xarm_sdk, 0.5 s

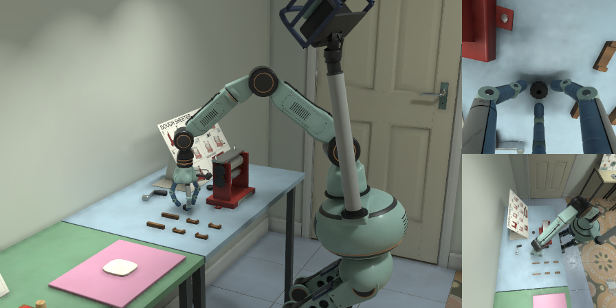R 497 184 26, -1 0 -100, 45 90 -1, 45, tips 0 -31 147, 26 15 146, -26 15 146. Base. Camera -283 1997 835, 30 -91 -30, -95 -31 -1
arm.set_servo_cartesian([496.9, 184.1, 26.1, -179.6, -0.4, 153.5])
arm.set_gripper_position(267)
arm.move_thumb(0.0, -30.6, 146.7)
arm.move_index(25.9, 15.1, 146.3)
arm.move_middle(-26.2, 15.2, 146.3)
base.move(0.0, 0.0, 0.0)

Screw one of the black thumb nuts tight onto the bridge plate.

arm.set_servo_cartesian([496.0, 183.8, 20.1, -179.6, -0.3, 153.6])
arm.set_gripper_position(220)
arm.move_thumb(0.0, -25.8, 146.8)
arm.move_index(22.2, 13.3, 146.4)
arm.move_middle(-22.4, 13.4, 146.3)
base.move(0.0, 0.2, 0.0)
